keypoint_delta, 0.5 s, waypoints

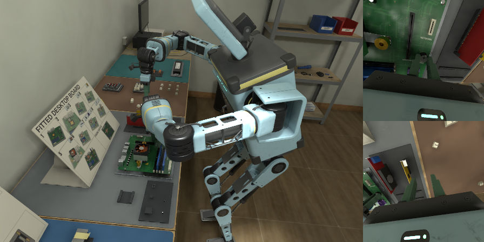R -145 634 1162, 0 100 0, 7 0 100, 36. L -81 725 904, 3 98 19, 6 -19 98, 18. Base. Camera 764, 4 57 82, 100 -7 0

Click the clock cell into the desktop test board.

R500499500 L499497501501504481503497515 B500500500
